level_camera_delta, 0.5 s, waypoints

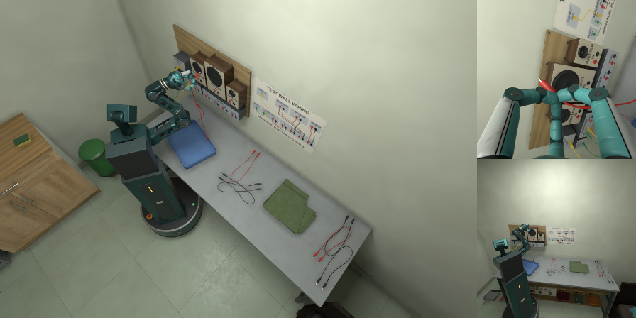R -246 954 1091, 76 33 55, -41 91 1, 0, tips 0 -5 135, 8 5 139, -8 5 138. Base. Camera 1620, 0 86 52, 100 0 0

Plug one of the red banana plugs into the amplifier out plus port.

R500427500500500500507t500511491i478487480m520489481 B500500500
